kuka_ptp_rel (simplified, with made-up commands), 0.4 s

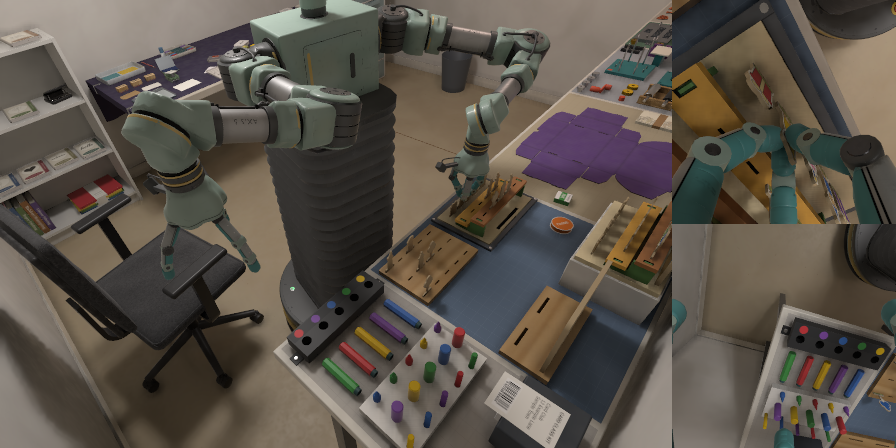R joints 93 -8 72 99 31 138 -55, 429 -455 308, 0 0 -100, 0 100 0, 142, tips 0 -82 147, 71 41 147, -71 41 147. L joints 77 50 -99 122 -132 94 -122, 383 220 63, -6 -2 -100, -97 -22 6, 0, tips 0 9 146, 6 -4 145, -6 -4 145. Torso joints 402. Base. Camera 947 -486 781, -65 34 -68, 53 84 -9

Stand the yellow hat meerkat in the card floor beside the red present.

L: PTP_REL {A1 -0.16, A2 -0.10, A3 -0.06, A4 -0.20, A5 -0.07, A6 -0.17, A7 0.01}
L: GRIP(2.1)
L: SET_index({index_x 0.9, index_y 1.0, index_z 0.9})
